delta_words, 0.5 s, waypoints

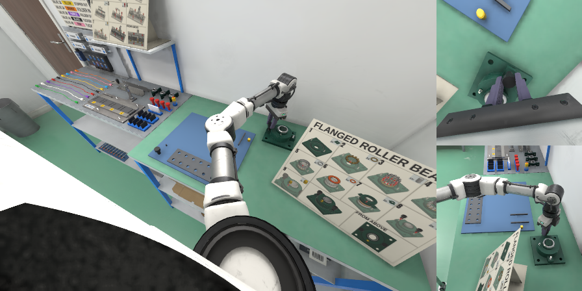R 278 518 583, 0 100 0, -29 0 96, 26. Base. Head 26 50. Camera 1439, 0 77 64, 100 0 0

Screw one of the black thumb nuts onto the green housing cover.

R down 2 cw 62 close 8 B499500500 E499500
